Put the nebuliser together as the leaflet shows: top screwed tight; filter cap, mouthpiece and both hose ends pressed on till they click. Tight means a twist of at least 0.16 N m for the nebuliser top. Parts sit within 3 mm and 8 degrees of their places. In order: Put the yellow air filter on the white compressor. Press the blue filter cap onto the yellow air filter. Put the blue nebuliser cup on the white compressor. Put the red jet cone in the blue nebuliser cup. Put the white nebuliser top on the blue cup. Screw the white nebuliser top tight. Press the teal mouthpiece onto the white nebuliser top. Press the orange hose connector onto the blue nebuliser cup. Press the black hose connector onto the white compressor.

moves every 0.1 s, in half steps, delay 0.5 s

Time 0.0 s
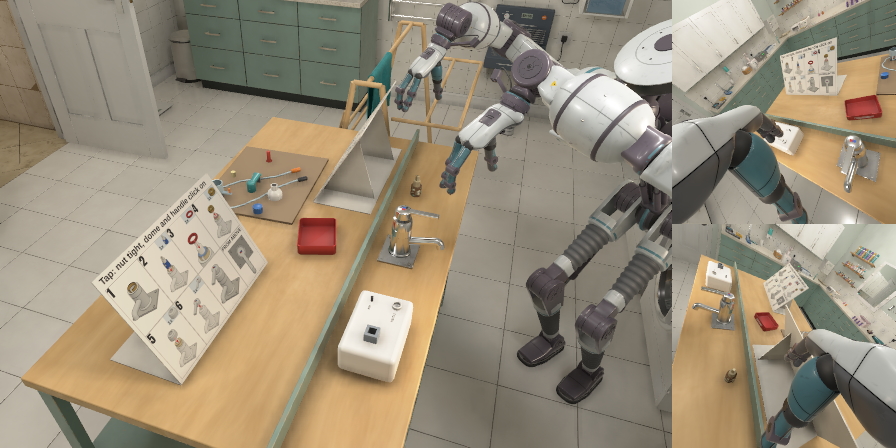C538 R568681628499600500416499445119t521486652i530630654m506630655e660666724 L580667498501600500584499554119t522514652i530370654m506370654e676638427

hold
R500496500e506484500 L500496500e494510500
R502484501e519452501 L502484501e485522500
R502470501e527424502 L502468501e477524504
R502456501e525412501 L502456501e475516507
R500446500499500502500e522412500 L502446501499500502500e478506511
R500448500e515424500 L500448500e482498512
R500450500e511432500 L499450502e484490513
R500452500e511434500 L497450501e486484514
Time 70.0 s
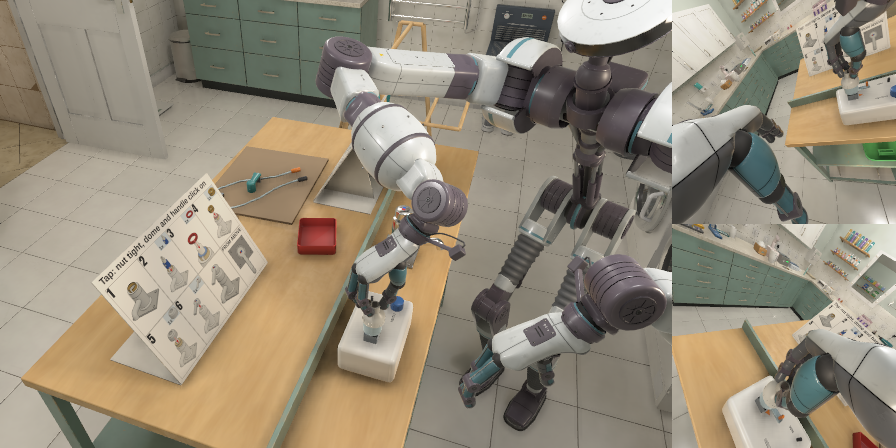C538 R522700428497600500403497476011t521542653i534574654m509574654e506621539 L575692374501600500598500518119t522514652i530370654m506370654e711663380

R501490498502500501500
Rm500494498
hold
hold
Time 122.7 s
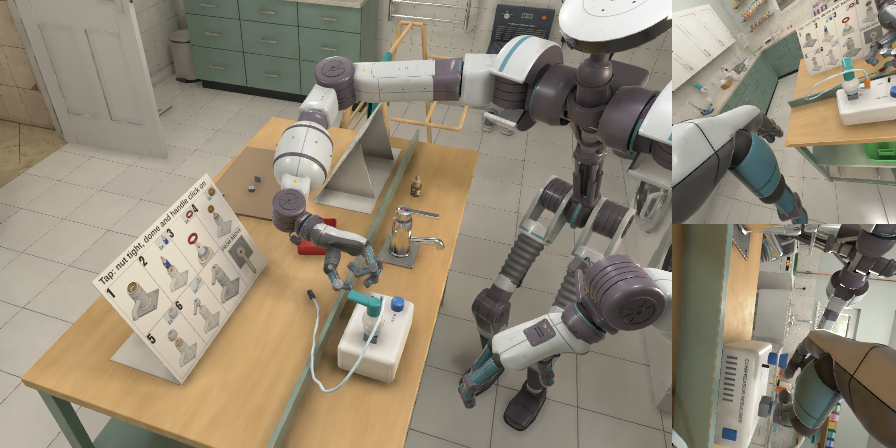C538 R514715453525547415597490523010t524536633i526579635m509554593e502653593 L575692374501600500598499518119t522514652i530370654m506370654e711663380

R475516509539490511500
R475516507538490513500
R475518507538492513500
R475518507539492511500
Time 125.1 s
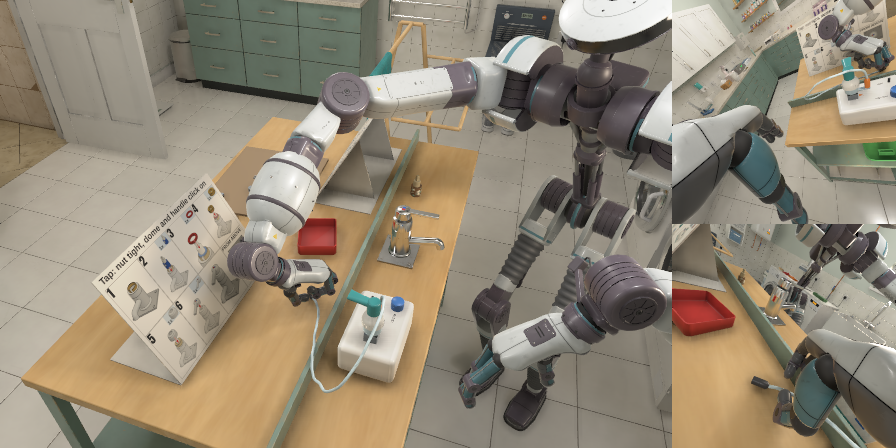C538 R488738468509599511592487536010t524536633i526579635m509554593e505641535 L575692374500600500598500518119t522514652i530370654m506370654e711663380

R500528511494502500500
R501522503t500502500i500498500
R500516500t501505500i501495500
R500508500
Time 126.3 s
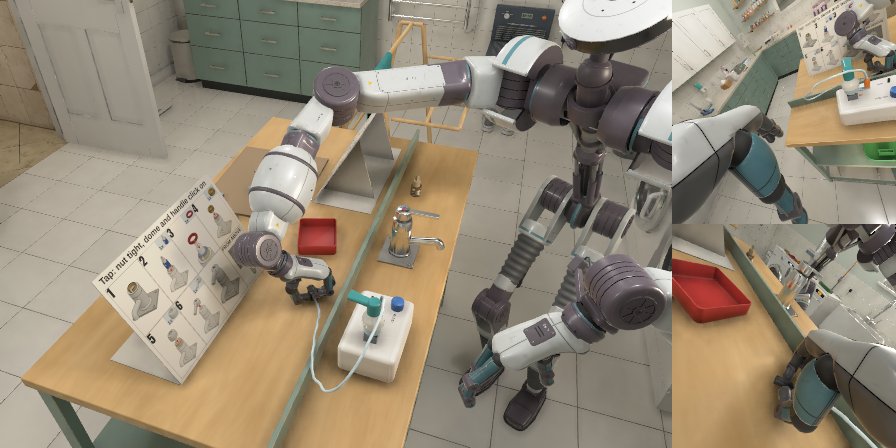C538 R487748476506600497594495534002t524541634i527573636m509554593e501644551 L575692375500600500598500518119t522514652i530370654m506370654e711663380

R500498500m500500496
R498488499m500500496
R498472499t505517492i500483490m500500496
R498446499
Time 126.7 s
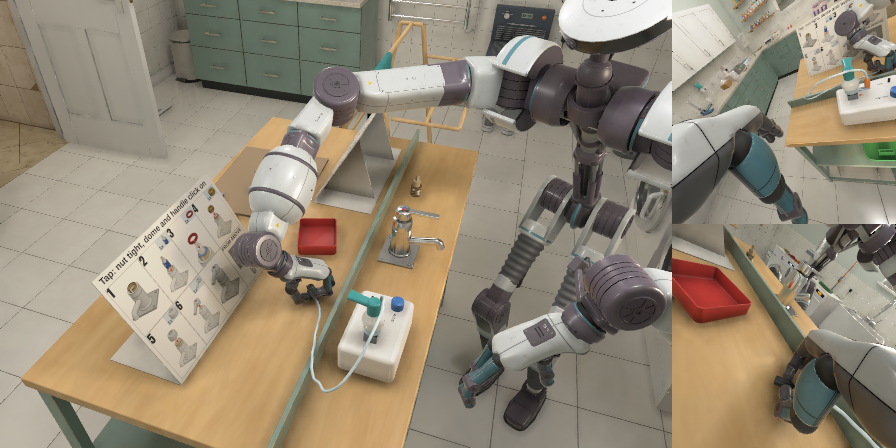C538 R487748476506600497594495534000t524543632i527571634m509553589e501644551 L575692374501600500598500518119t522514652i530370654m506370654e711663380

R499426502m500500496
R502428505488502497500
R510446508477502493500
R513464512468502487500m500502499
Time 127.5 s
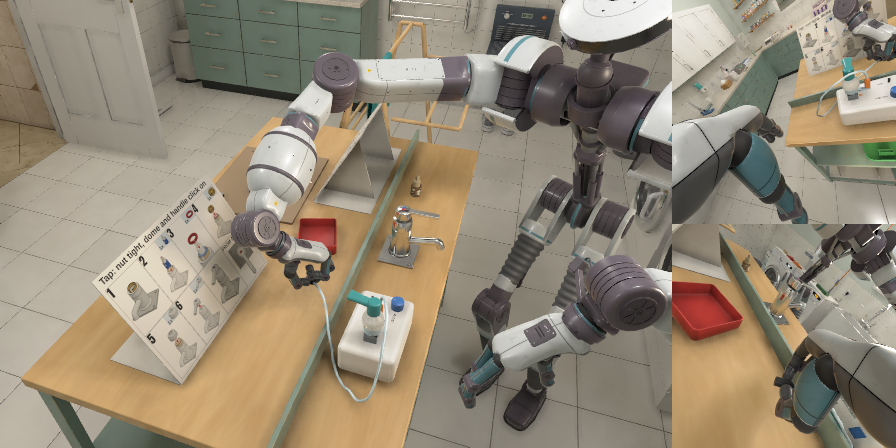C538 R487733476507599492594496533000t523544632i527571635m509554580e500637557 L575692374500600500598500518119t522514652i530370654m506370654e711663380

R522476511462502487500e507522585
R521474513460504486500e507524578
R522470511460504486500
R527470513462504487500
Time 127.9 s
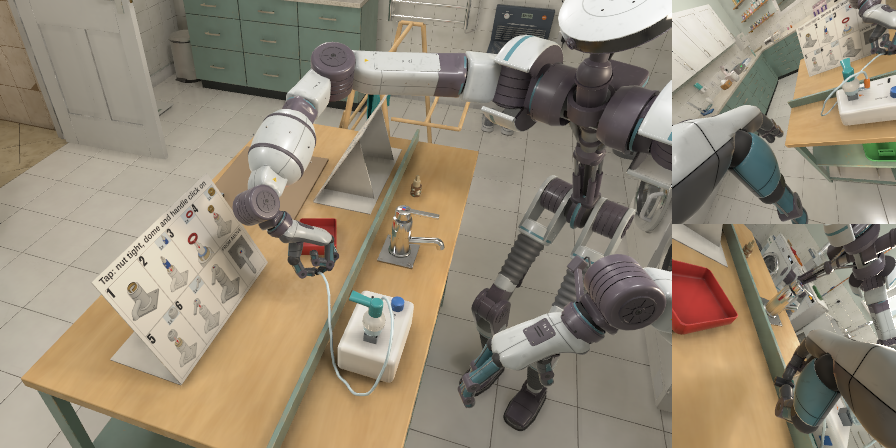C538 R490727477515594468594497534000t523544632i527571635m509556579e499637573 L575692374500600500598500518119t522514652i530370654m506370654e711663380

R532468511462502487500
R533464509462504487500
R534464507460504488500
R535464503460504488500
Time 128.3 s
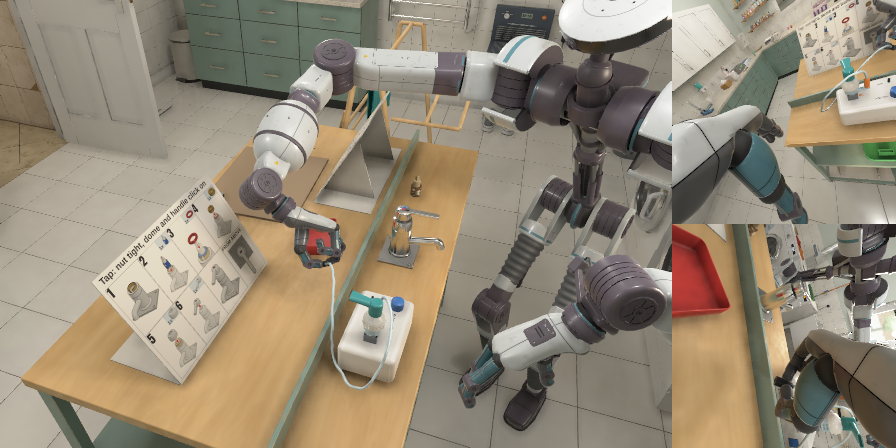C538 R495721478521581445595498533000t524544632i527571635m509556579e501640589 L575692374500600500598500518119t522514652i530370654m506370654e712663380

R536466497461506489500
R534470490461508489500
R532476480461508489500
R530484462463510490500e505522509
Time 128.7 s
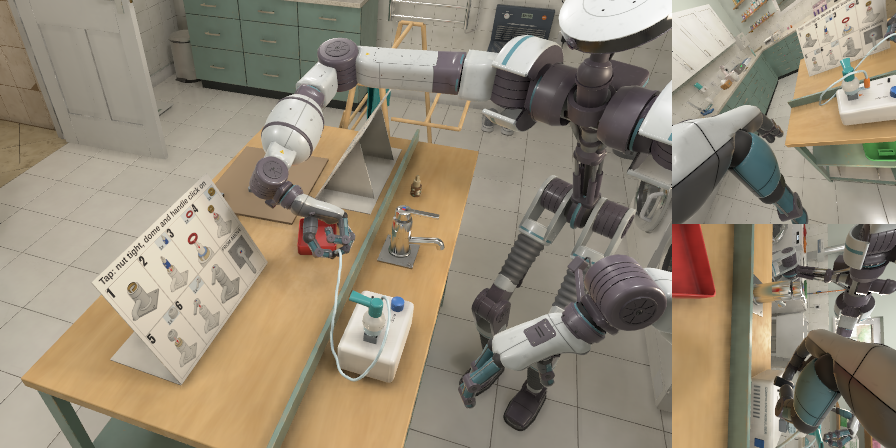C538 R502713479525562426595498531000t524544632i527571635m509556579e504644604 L575692374500600500598500518119t522514652i530370654m506370654e712663380

R531494444465512490500e498526488
R535516423477514489500e490530466
R540538415488512487500
R541554424
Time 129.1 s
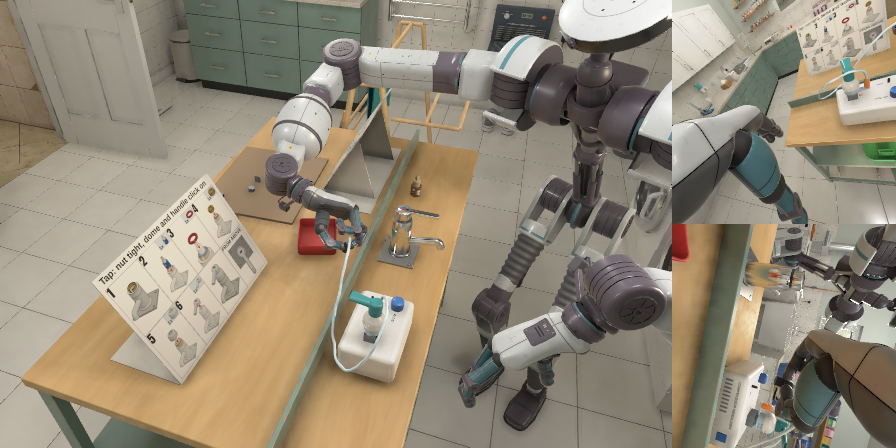C538 R509705477525538411596500527000t524544632i527571635m509556579e507648615 L575692374500600500598500518119t522514652i530370654m506370654e711663380

R538560442
R529550464
R519532480500502500500
R510516491
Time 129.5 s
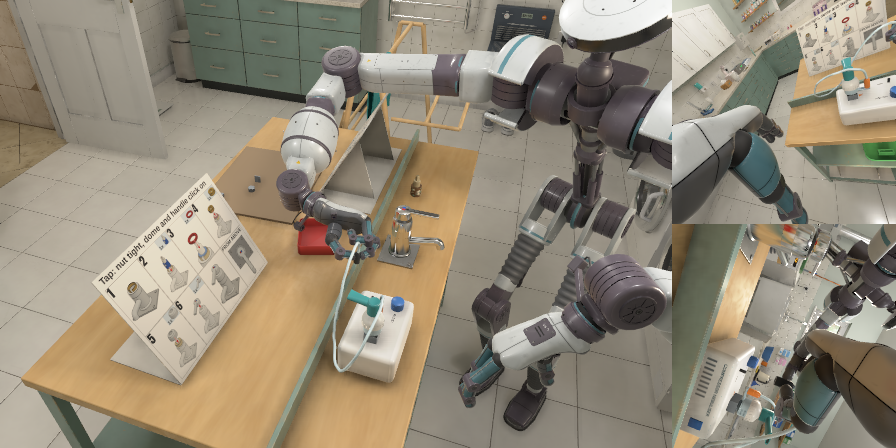C538 R515705464520518404598497519000t524544632i527571635m509556579e507653613 L575692375501600500598499518119t522514652i530370654m506370654e711662380

hold
hold
hold
hold
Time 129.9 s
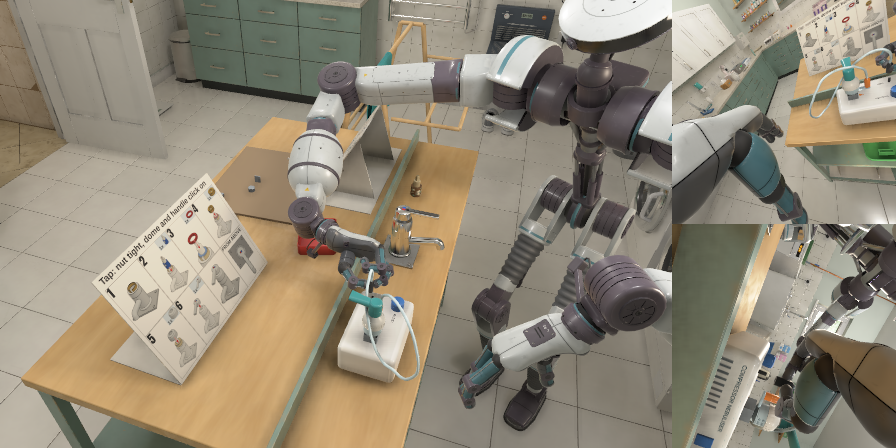C538 R522715453519516403598495518000t524544632i527571635m509556579e505661602 L575692374501600500598499518119t522514652i530370654m506370654e711663380

hold
hold
hold
hold
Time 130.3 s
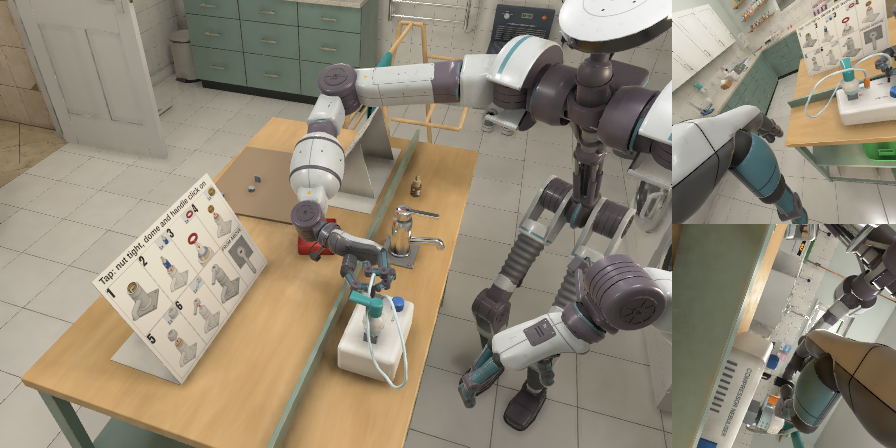C538 R523716453518517403598494517000t524544632i527571635m509556579e505662601 L575692374500600500598500518119t522514652i530370654m506370654e711663380

hold
hold
hold
hold
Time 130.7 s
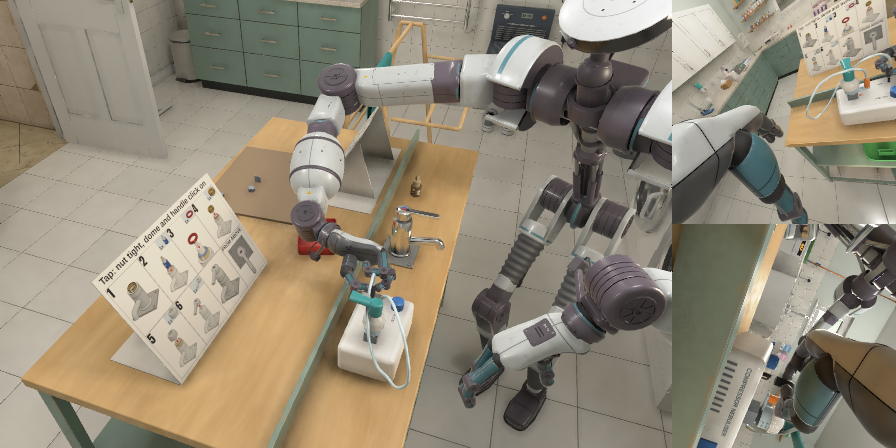C538 R523716453518517403598495517000t524544632i527571635m509556579e505662601 L575692374501600500598500518119t522514652i530370654m506370654e711663380

hold
R500502500499500497500
R501504503496500494500
R501508503495500491500
R501510503495500491500
R502510501496500494500
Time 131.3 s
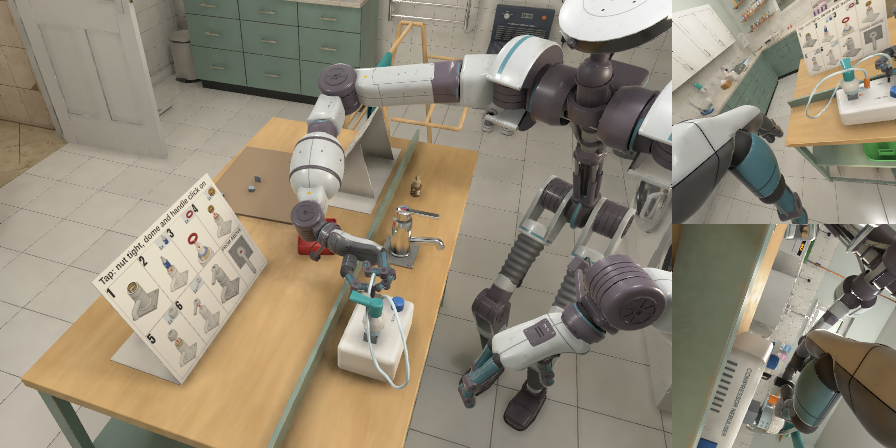C538 R523716453518517403598495517000t524544632i527571635m509556579e505662601 L575692374501600500598500518119t522514652i530370654m506370654e711663380

R502512501
R500512500
R500512500t505517492
R500510500e498498495
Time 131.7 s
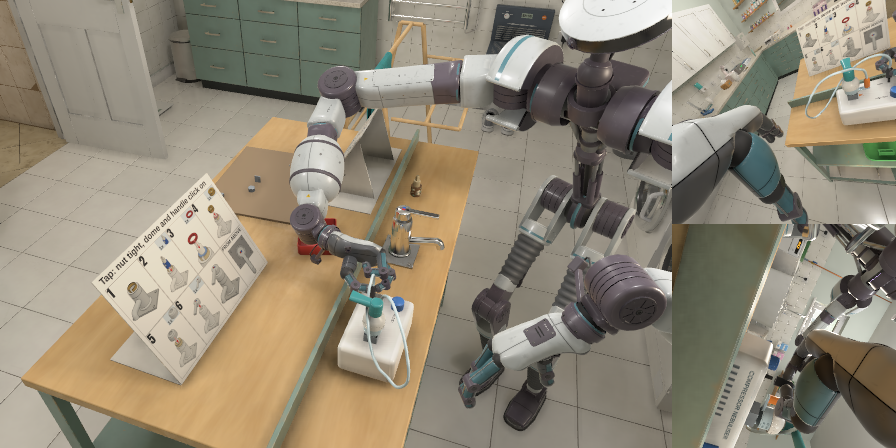C538 R523717453519514403598491517000t524544632i527571635m509556579e505664601 L575692374500600500598500518119t522514652i530370654m506370654e711663380

R500510500
hold
hold
hold
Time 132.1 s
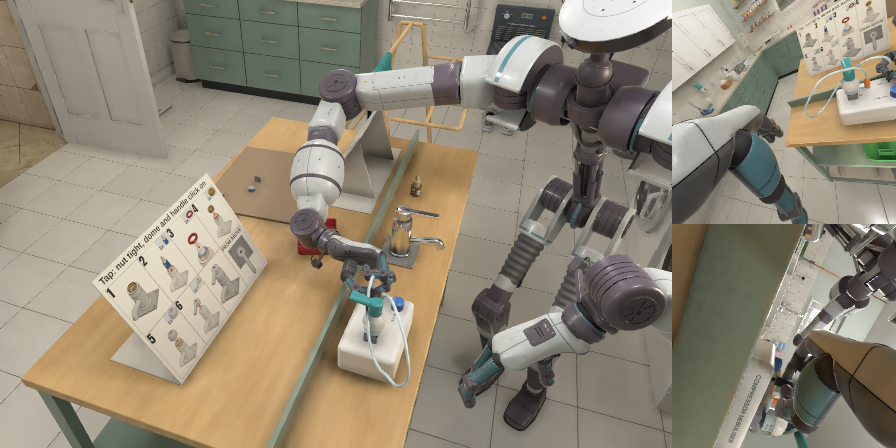C538 R523719453519512403598489518000t524544632i527571635m509556579e505666601 L575692374500600500598500518119t522514652i530370654m506370654e711663380

R500506500
R500510500501500498500
R498514499
R498516499500500496500
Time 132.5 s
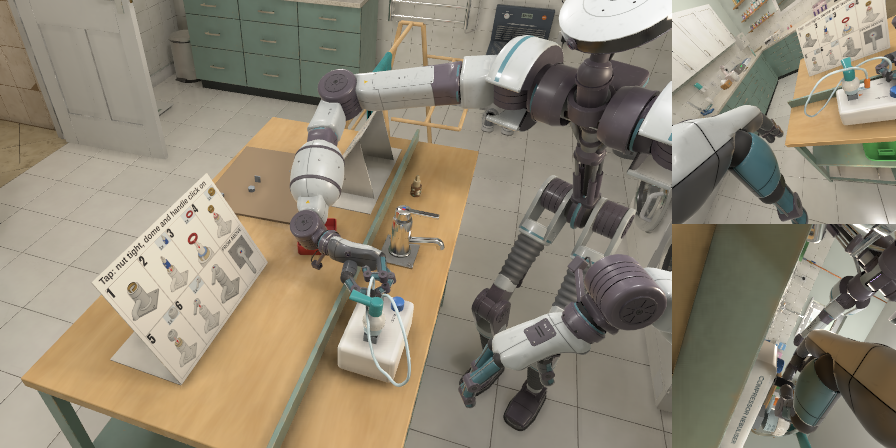C538 R523721453519512403598489518000t524543632i527571635m509556579e505665600 L575692374500600500598500518119t522514652i530370654m506370654e711663380

R498520499
R498522499
R496524499501500498500t504517491
R496522499501500496500
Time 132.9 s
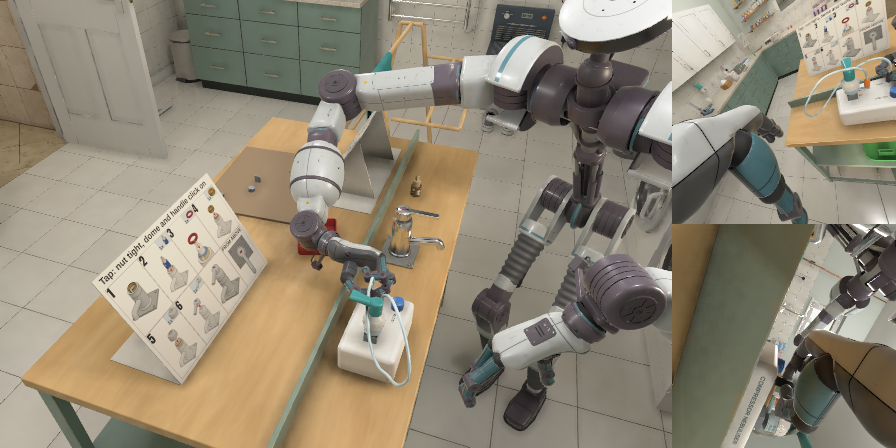C538 R523721453519512403598489518000t524544632i527571635m509556579e505666600 L575692375500600500598500518119t522514652i530370654m506370654e711663380

hold
hold
hold
R496510499
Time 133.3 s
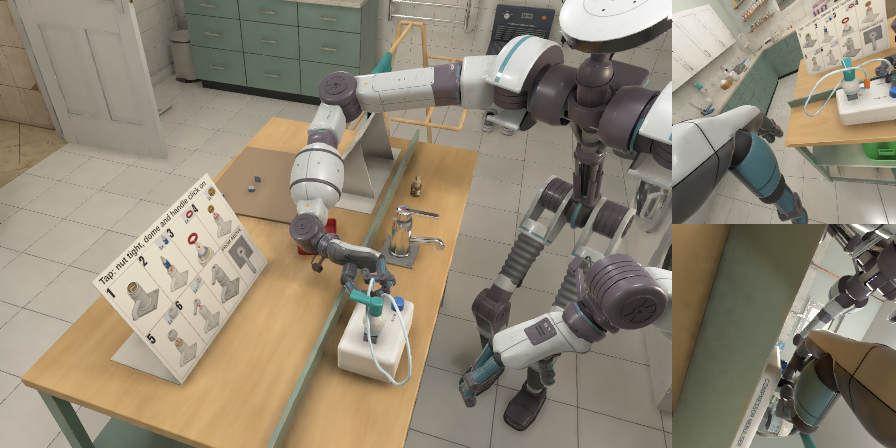C538 R523723453519512403598487518000t523544632i527571635m509556579e505667599 L575692375500600500598500518119t522514652i530370654m506370654e711663380

R498504499t504513494i503486492
R496502499t501504498i501495498
R496504499498498499500t499500500i500500501
Rt500499500i499500500
Rt500499500
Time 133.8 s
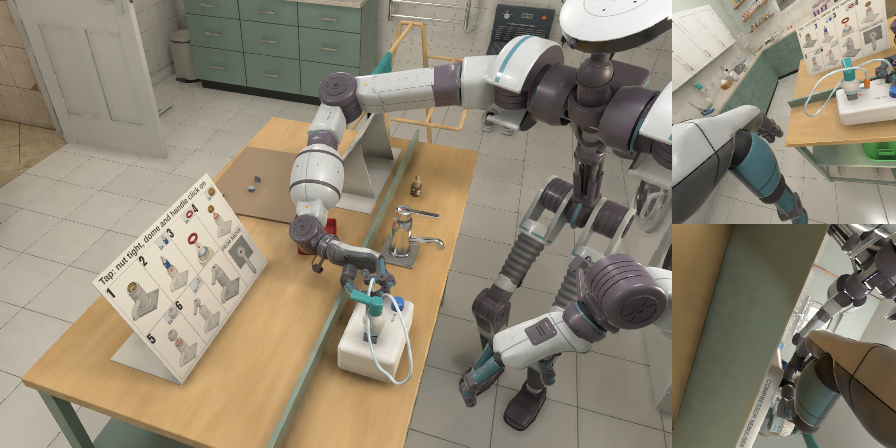C538 R523723453520512403597485518000t521544631i527572635m509556579e505667599 L575692375500600500598500518119t522514652i530370654m506370654e711663380

Rt500499500i500500499
Rt500497500i500502499
Rt501494501i500505499m500499504
R499500502t502495501i500505499m500500507
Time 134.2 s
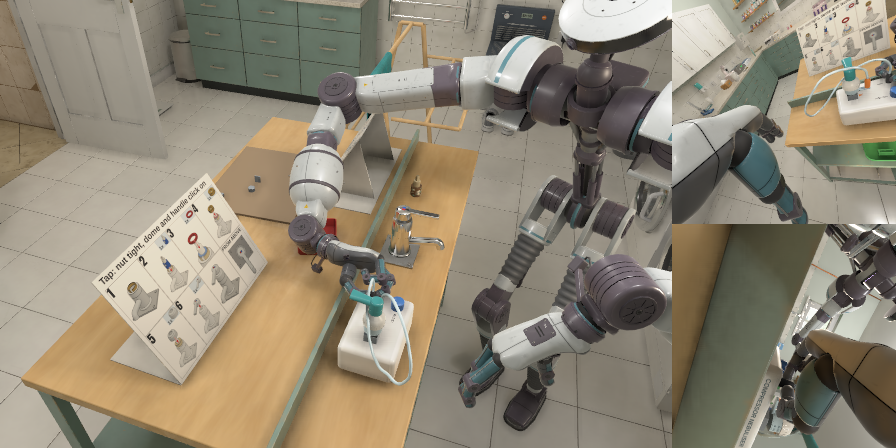C538 R523723453521512403597485519001t521543632i527573636m509556579e505667599 L575692375500600500598500518119t522514652i530370654m506370654e711663380

R497494512t502498501m500500507
R496488526i500501500m500500507
R490474548m500499506
R485462569i500499501m500499505
R483448586t501500500m500500503e518454580
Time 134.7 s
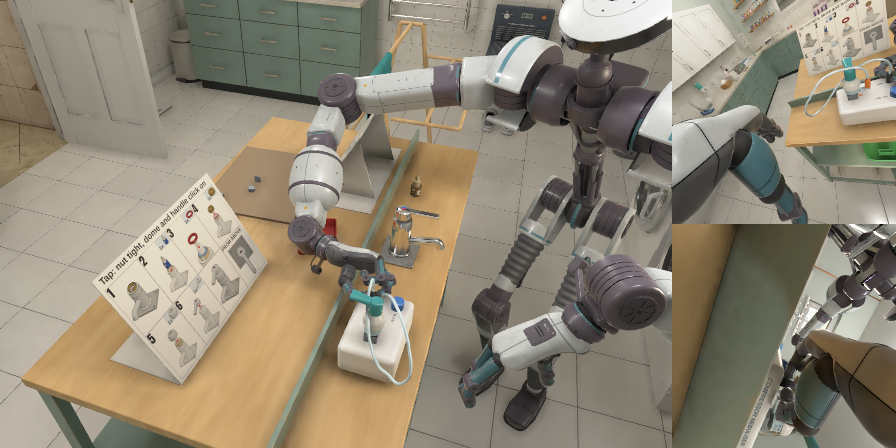C538 R523723453521512403597485519007t522539632i527577635m509555581e505668598 L575692374500600500598500518119t522514652i530370654m506370654e711663380

R483444592m500500502
R480442587
R484450578
R489464556
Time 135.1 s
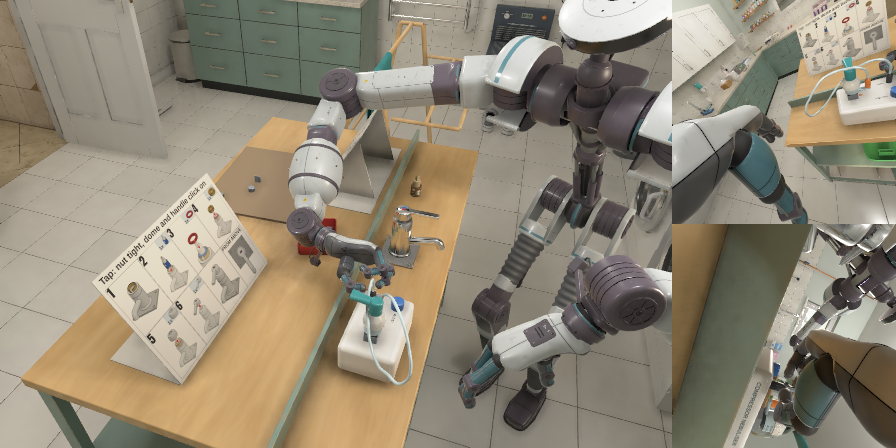C538 R521719460520512403597485519009t523538633i526580635m509554590e506666603 L575692374500600500598500518119t522514652i530370654m506370654e711663380

R492478536
R497490514
R499496504
hold
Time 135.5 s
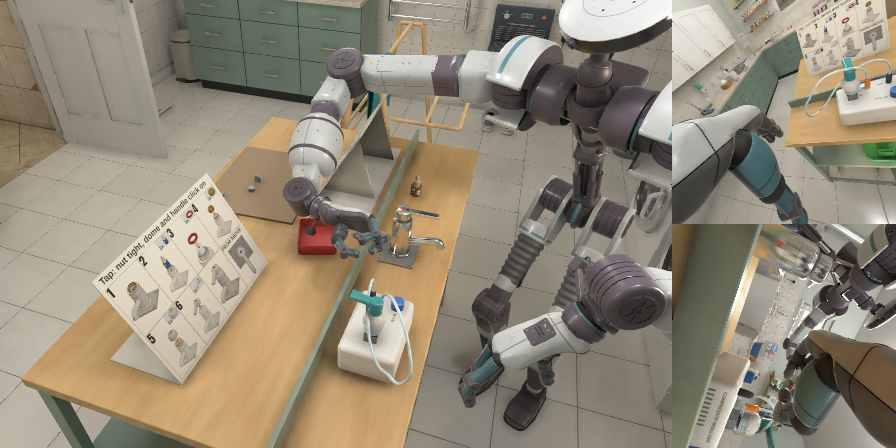C538 R518708478520512403597485518008t524538633i526579636m509554593e510657620 L575692375500600500598500518119t522514652i530370654m506370654e711663380

hold
hold
hold
hold
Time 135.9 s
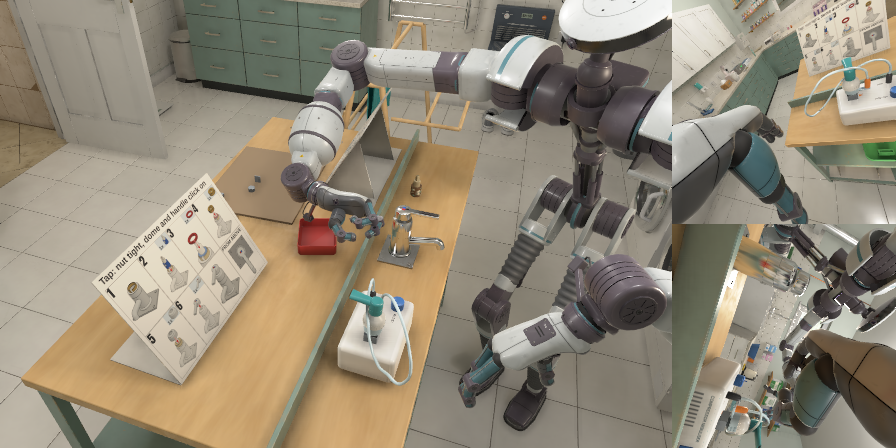C538 R516704485520512403597485518008t524538633i526579636m509554593e514654628 L575692374500600500598500518119t522514652i530370654m506370654e711663380

hold
hold
hold
hold
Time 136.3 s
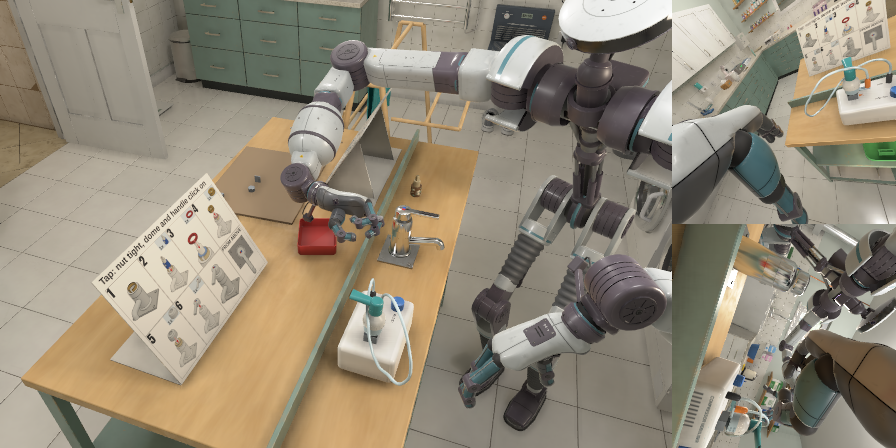C538 R516704485521512403597485519008t524538633i526579636m509554593e514654628 L575692374500600500598500518119t522514652i530370654m506370654e711663380

hold
hold
hold
hold
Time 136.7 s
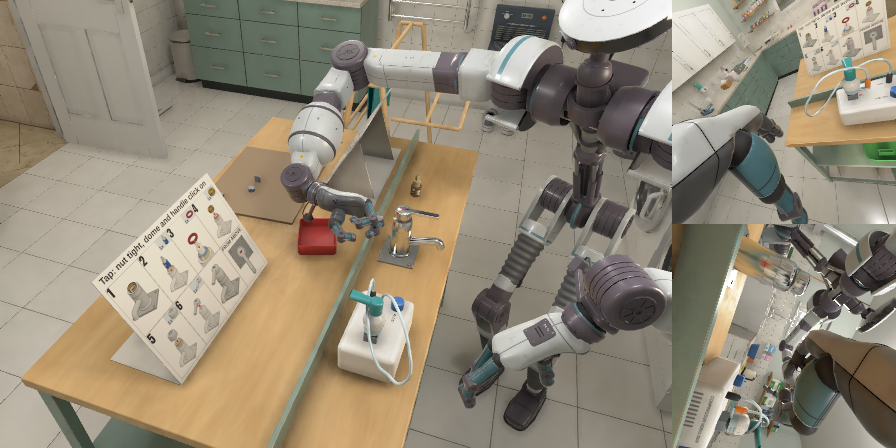C538 R516704485521512403597485519008t524538633i526579636m509554593e514654628 L575692374500600500598500518119t522514652i530370654m506370654e711663380

done
